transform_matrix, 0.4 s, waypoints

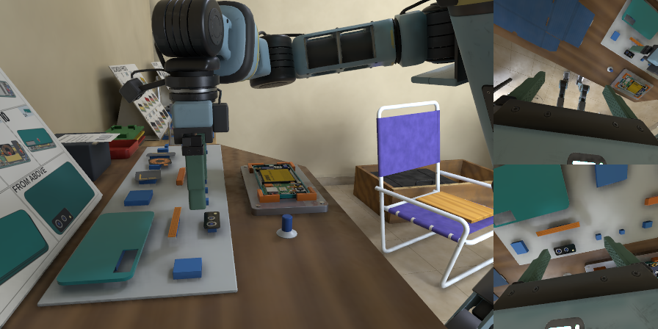R 572 -198 53, -1 0 -100, -26 -97 0, 102. L 500 73 284, 0 0 -100, 0 -100 0, 110. Base. Camera 669 261 226, -33 -90 -30, -94 35 -1
right matrix: 0.966 -0.260 -0.009 0.572 -0.260 -0.966 0.001 -0.198 -0.009 0.001 -1.000 0.053; gripper: 0.102
left matrix: 1.000 0.000 0.001 0.500 0.000 -1.000 0.001 0.073 0.001 -0.001 -1.000 0.284; gripper: 0.110
base: 0.000 0.000 0.000

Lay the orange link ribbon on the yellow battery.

right matrix: 0.965 -0.262 0.001 0.609 -0.262 -0.965 -0.001 -0.179 0.002 0.001 -1.000 0.038
left matrix: 1.000 0.000 0.001 0.500 0.000 -1.000 0.000 0.073 0.001 0.000 -1.000 0.284
